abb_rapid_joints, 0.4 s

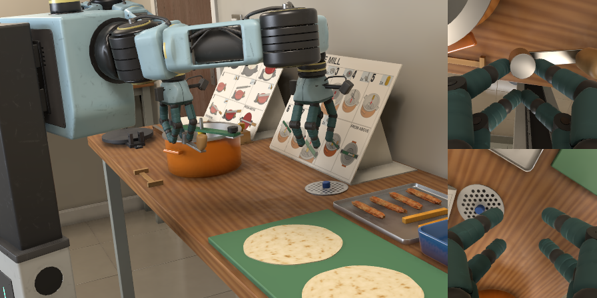R joints 98 67 -101 111 -88 85 30, 446 -288 146, 0 0 -100, -97 -24 0, 36, tips 19 -26 131, 19 26 131, -19 26 131, -19 -26 131. L joints 104 25 -106 126 -85 75 2, 312 30 136, 0 0 -100, -12 -99 0, 19, tips 19 17 131, 19 -18 130, -19 -7 131, -19 5 131. Torso joints 768. Base. Camera -517 -1231 490, 59 77 -25, 78 -62 -8
T_ROB_R: MoveAbsJ [98.3,66.6,-101.1,110.7,-88.3,85.5,30.0], vmax, fine, tool0;
T_ROB_R: g_MoveTo 36.1;
T_ROB_R: Set_thumb [18.5,-25.9,131.2];
T_ROB_R: Set_index [18.6,26.4,130.8];
T_ROB_R: Set_middle [-18.6,25.8,130.8];
T_ROB_R: Set_ring [-18.6,-25.7,131.1];
T_ROB_L: MoveAbsJ [104.5,25.0,-105.6,125.8,-84.6,74.6,1.6], vmax, fine, tool0;
T_ROB_L: g_MoveTo 18.6;
T_ROB_L: Set_thumb [18.5,16.7,130.8];
T_ROB_L: Set_index [18.6,-18.1,130.5];
T_ROB_L: Set_middle [-18.6,-6.6,131.0];
T_ROB_L: Set_ring [-18.6,4.6,131.3];
Set_torso [768.3];
Set_base [0.0,0.0,0.0];

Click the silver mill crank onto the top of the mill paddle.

T_ROB_R: g_MoveTo 35.9;
T_ROB_R: Set_thumb [18.7,-26.1,131.2];
T_ROB_R: Set_index [18.6,26.7,131.0];
T_ROB_R: Set_ring [-18.6,-26.1,131.1];
T_ROB_L: MoveAbsJ [108.4,38.6,-103.7,116.6,-77.7,82.1,-11.1], vmax, fine, tool0;
T_ROB_L: g_MoveTo 3.3;
T_ROB_L: Set_thumb [18.5,8.9,127.8];
T_ROB_L: Set_index [18.6,-6.2,126.5];
T_ROB_L: Set_middle [-18.6,7.3,124.0];
T_ROB_L: Set_ring [-18.6,-9.2,124.3];
Set_base [-0.1,-0.2,0.0];
